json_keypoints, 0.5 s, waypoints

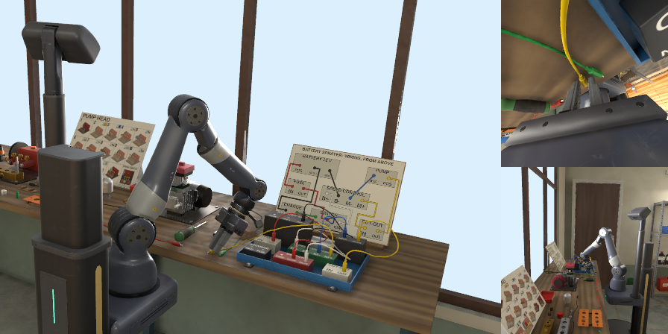R 277 -152 20, -48 31 -82, -54 -84 0, 18. Base. Camera -975 -823 674, 88 40 -26, 43 -90 7
{"arm": {"points": [334.7, -189.4, 118.2, 287.0, -136.7, 19.8, 266.7, -168.3, 19.8]}, "base": [0.0, 0.0, 0.000]}

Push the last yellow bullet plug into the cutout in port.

{"arm": {"points": [335.0, -189.7, 112.1, 282.7, -144.4, 13.6, 271.9, -161.2, 13.6]}, "base": [0.0, -0.2, 0.000]}
